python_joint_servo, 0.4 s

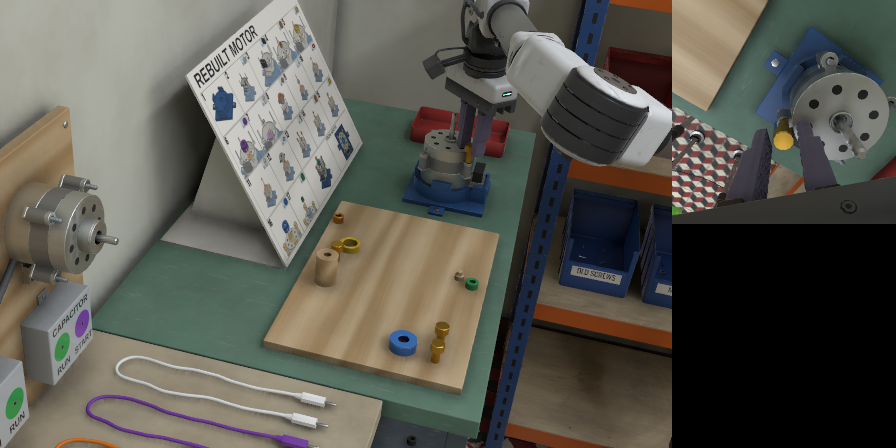R joints -49 108 80 124 70 89 62, 607 -106 113, 0 0 -100, 67 -74 0, 24. Torso joints 588. Camera 635 1193 737, 11 -84 -53, -98 -18 8
arm.servo_j([-0.855, 1.877, 1.388, 2.162, 1.215, 1.550, 1.079])
arm.gripper.move(0.024)
torso.move(0.588)

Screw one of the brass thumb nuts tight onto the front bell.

arm.servo_j([-0.862, 1.900, 1.399, 2.161, 1.200, 1.525, 0.112])
